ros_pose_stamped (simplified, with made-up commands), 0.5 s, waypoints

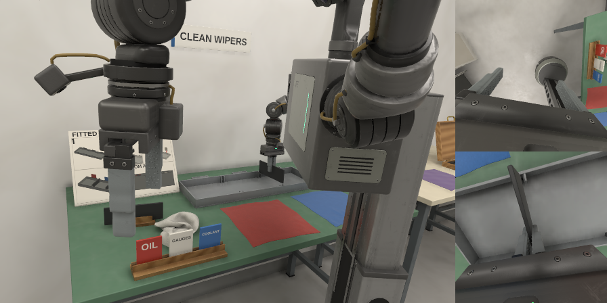R 87 -646 84, -3 8 -100, 88 48 1, 6. L 407 451 419, 0 0 -100, 0 -100 0, 110. Base. Camera 311 787 583, -1 -96 -28, -100 -1 6
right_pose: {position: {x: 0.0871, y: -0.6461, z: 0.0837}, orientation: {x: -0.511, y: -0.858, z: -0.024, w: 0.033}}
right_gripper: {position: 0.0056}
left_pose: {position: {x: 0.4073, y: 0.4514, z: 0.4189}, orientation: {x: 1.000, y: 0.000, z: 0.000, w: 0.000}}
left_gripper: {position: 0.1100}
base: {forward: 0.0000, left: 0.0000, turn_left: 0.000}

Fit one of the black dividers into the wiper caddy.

right_pose: {position: {x: 0.0860, y: -0.6450, z: 0.0651}, orientation: {x: -0.513, y: -0.858, z: -0.004, w: 0.001}}
right_gripper: {position: 0.0000}
left_pose: {position: {x: 0.4075, y: 0.4512, z: 0.4188}, orientation: {x: 1.000, y: 0.000, z: 0.000, w: 0.000}}
